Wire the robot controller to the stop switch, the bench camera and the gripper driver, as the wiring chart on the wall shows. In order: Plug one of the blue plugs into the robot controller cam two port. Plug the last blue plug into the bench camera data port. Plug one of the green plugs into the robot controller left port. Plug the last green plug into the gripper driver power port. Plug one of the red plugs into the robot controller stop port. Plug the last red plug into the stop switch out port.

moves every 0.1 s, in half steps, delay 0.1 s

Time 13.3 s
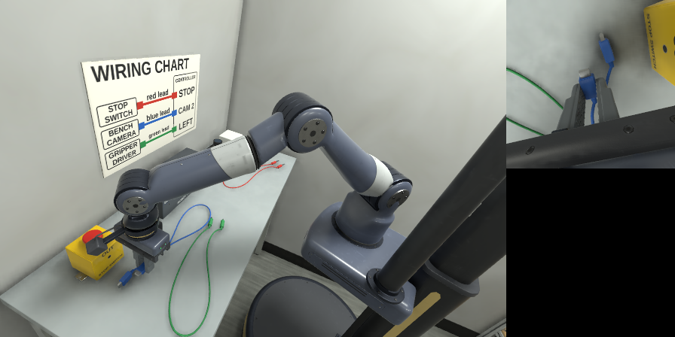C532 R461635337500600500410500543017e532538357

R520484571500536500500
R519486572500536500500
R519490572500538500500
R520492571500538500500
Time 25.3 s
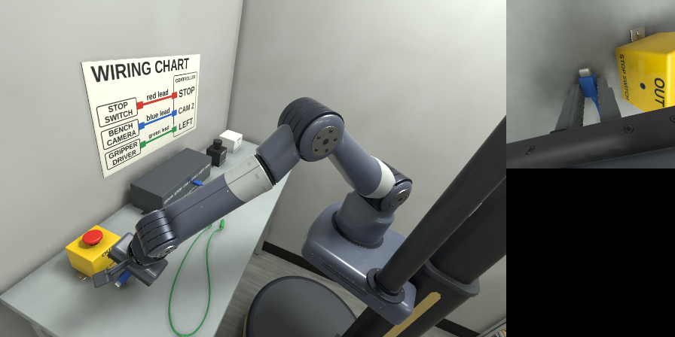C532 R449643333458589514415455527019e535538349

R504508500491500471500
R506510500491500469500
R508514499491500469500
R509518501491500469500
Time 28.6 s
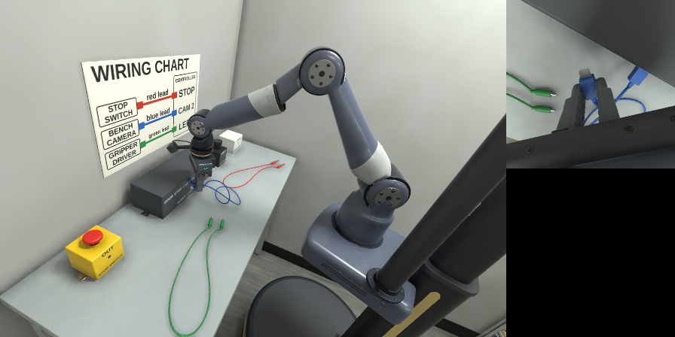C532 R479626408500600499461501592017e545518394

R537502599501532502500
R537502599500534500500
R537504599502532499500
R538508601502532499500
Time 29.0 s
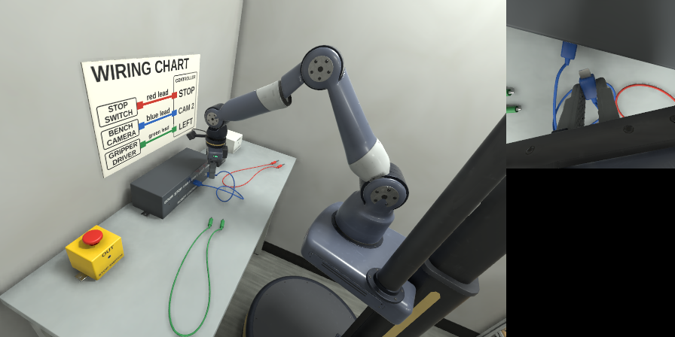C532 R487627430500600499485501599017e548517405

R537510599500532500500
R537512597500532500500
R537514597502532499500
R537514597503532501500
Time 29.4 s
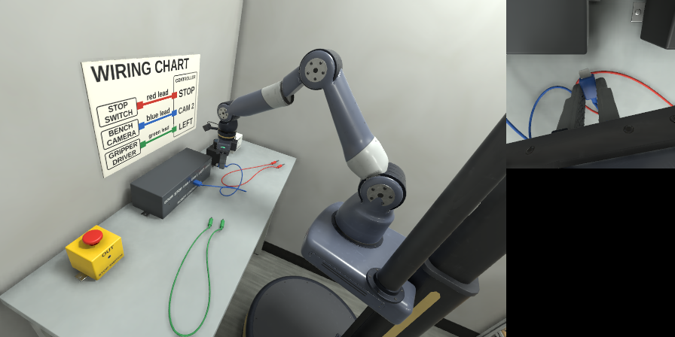C532 R494630452500600499510501600017e551520416

R530516591501530502500
R522516581500526500500
R506514555502516499500
R494510530502508499500
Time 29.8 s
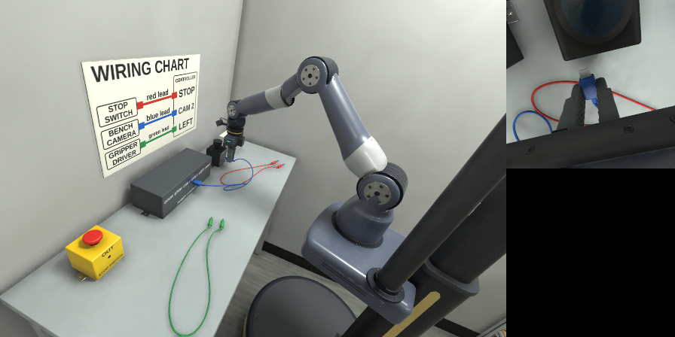C532 R501633471500600499532501595017e553526427

R493504511
R497500503
hold
hold
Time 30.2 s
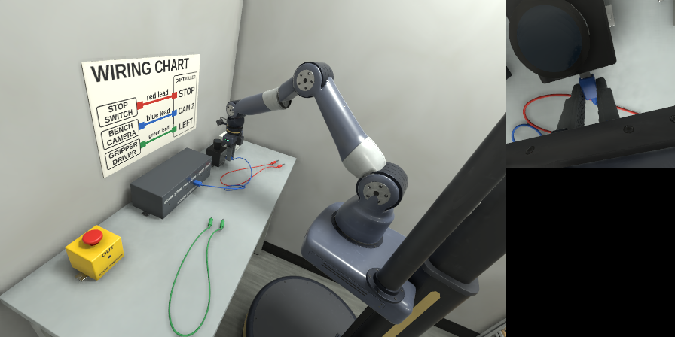C532 R499635476500600500535500594017e552529430

hold
hold
R504498499
R503498497
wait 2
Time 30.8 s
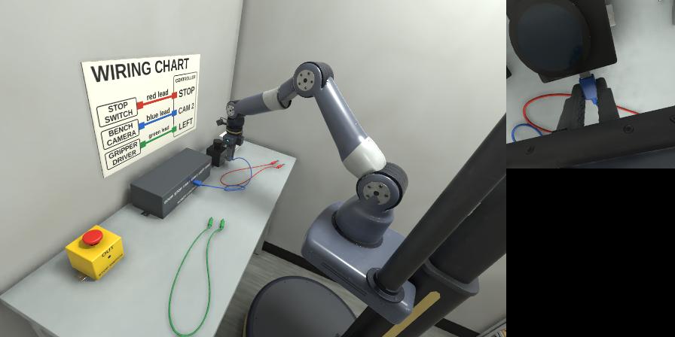C532 R500635475500600500535500594017e552529430

hold
R498500501
R495500504
R493500503
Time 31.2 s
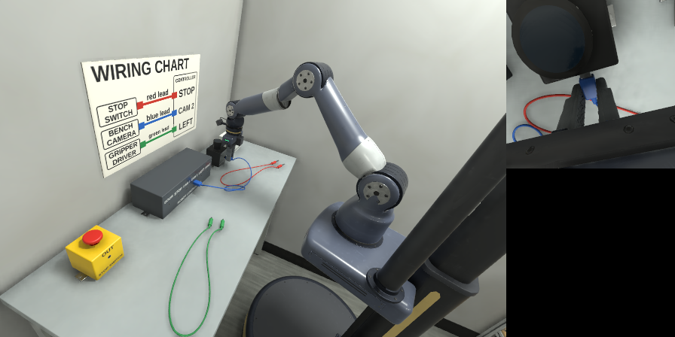C532 R499635475500600500535500594017e552529430

R491498504
R487498505
R483500506
R481500507501500502500
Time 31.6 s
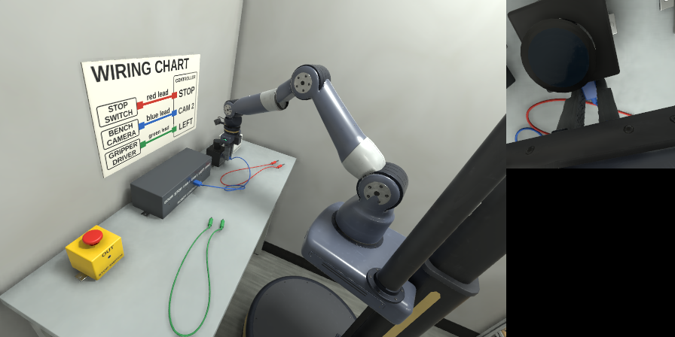C532 R497635476501600499535500594017e551531430

R479500508
R485500506
R487500505
R493500503
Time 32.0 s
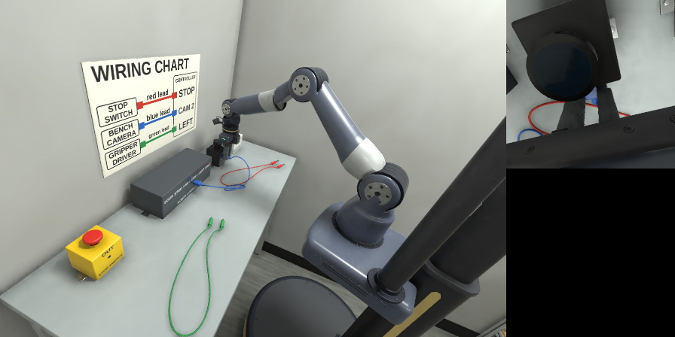C532 R496635477502600499535500594017e550534431

R500500500
R504500499
R506500498
hold
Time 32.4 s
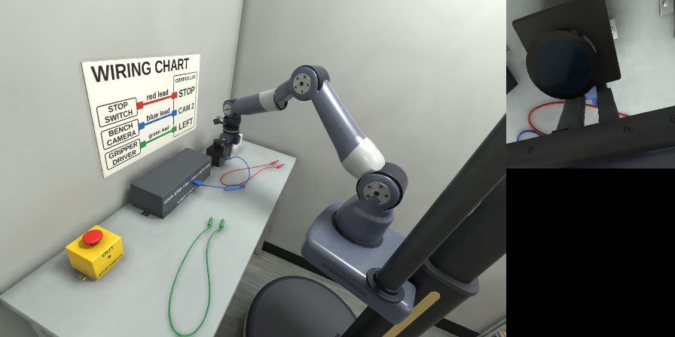C532 R496635477500600500535500594017e550532430

hold
R504498499500500500515
R502498499500500500513
hold
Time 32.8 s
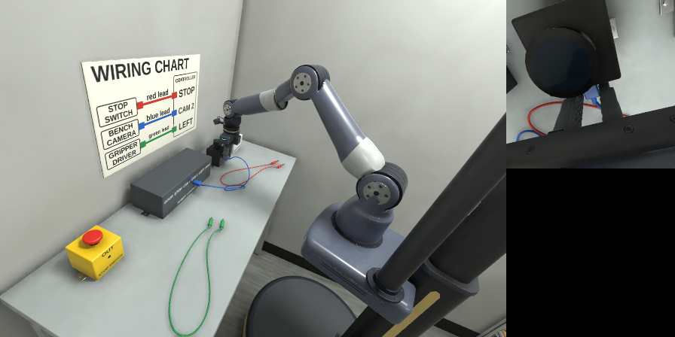C532 R496635477500600500535500594027e550532430

hold
R502486499
R501474497
R501466487498504501500
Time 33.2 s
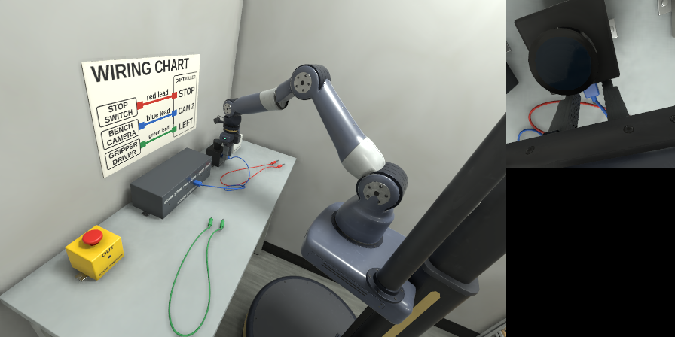C532 R496633477500600500535500594030e551531430

R502464471499510503497
R502474448498520505507
R500484425498528505500
R502492414498532505500
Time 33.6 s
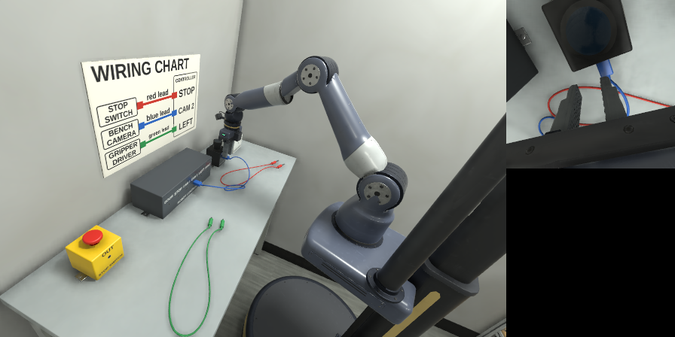C532 R496627468497600499545502589027e553525426

R502494409497534508500
R502496409497536510500
R500496410499536509500
R501496408498534507500
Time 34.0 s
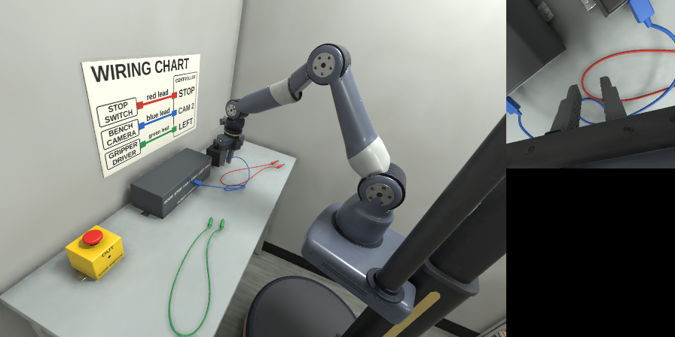C532 R496627449491600499567506574027e555516416

R502498409498534507500
R502498409499534509500
R501498412499534509500
R500500410501536508500
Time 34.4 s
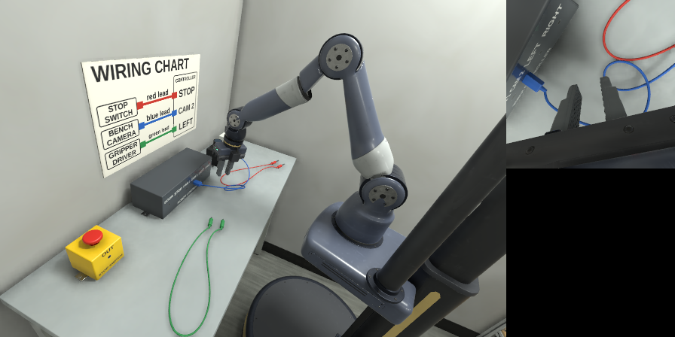C532 R495627429486599502583511555027e558510405

R500502410501536508500
R502502409501534508500
R503504411501534508500
R501506412503536507500
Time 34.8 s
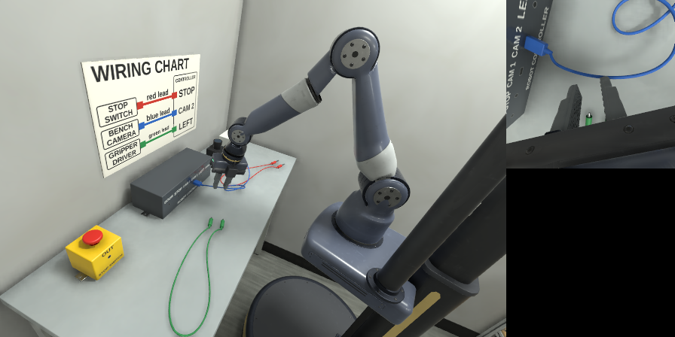C532 R495627409481598508594515531027e559506394

R501508412502536506500
R501512418502532506500
R501514429502530506500
R502516450501522504500
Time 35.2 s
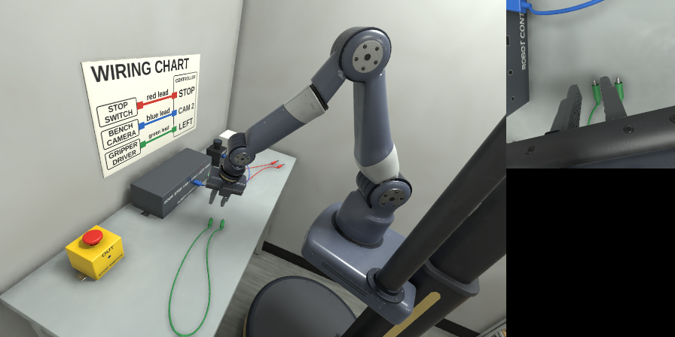C532 R495630391480597515598519507027e558506382

R502514471501512504500
R502508489
hold
R501500502
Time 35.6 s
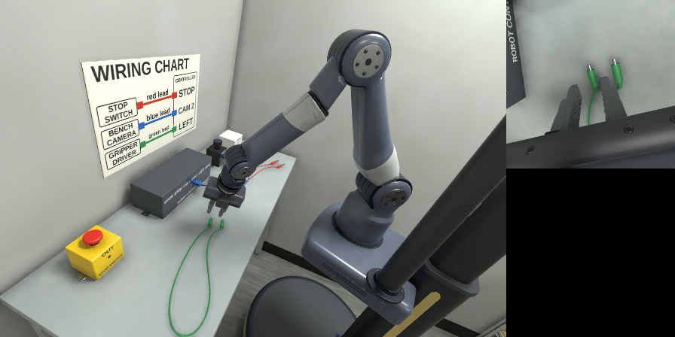C532 R495632385480596518598521499027e556507377

hold
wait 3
R501498504
hold
hold
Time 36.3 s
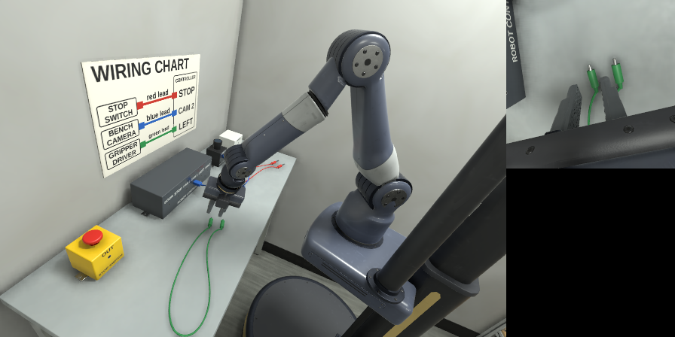C532 R495632386480596518598521499027e555507377

hold
R502504499501502497500
R499508498505502492500
R496518495511502485500
R496526495516504481500
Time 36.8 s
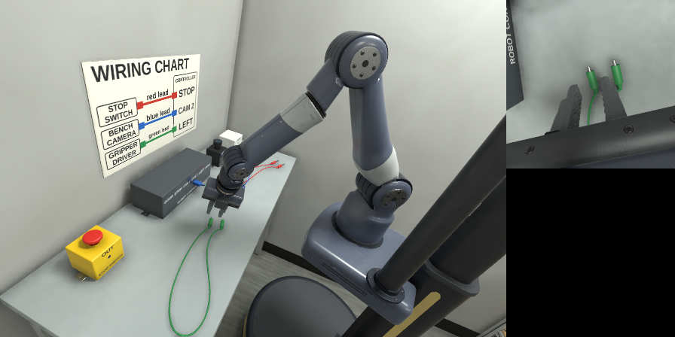C532 R494633385483596520598518499027e554509377

R494530496518504478500
R494528496516502479500
R497526499510500488500
R501524504506500493500
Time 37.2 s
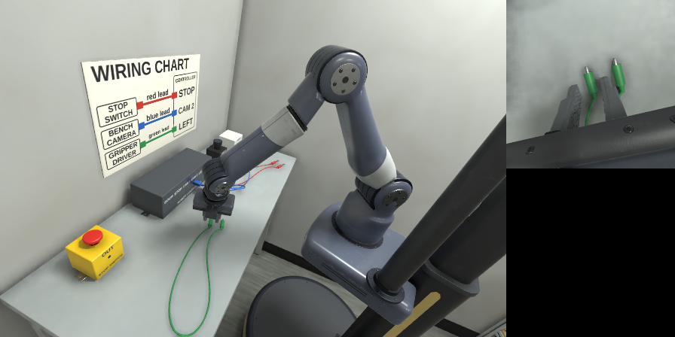C532 R493640384498595532600503498027e545517372

R503522507
R500516506
R501510504
hold
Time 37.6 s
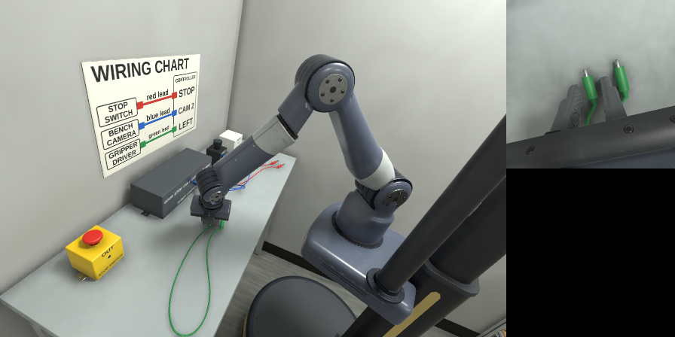C532 R493644385501594534600499498027e541521371

R501504502500500500473
hold
hold
hold
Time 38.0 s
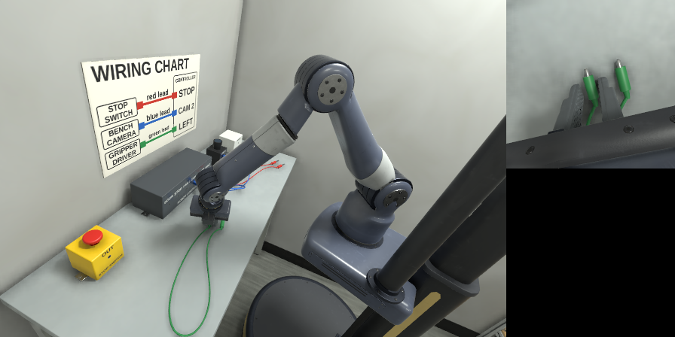C532 R492644385501594534600500498018e541521371

hold
hold
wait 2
R504490500
R505474502500498500500
